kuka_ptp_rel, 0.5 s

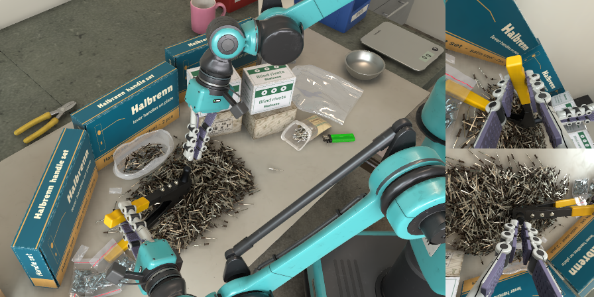R joints -6 34 124 15 75 -118, 657 -45 124, 23 27 -93, 80 49 34, 8. L joints 14 68 139 82 74 -17, 783 111 105, 49 -86 -14, -23 -27 93, 21. Torso joints 28. Camera 631 619 870, -4 -67 -74, -100 1 4

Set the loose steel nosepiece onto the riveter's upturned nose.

R: PTP_REL {A1 -0.45, A2 2.33, A3 1.83, A4 -0.12, A5 -0.12, A6 0.45}
R: GRIP(0.0)
L: GRIP(0.0)
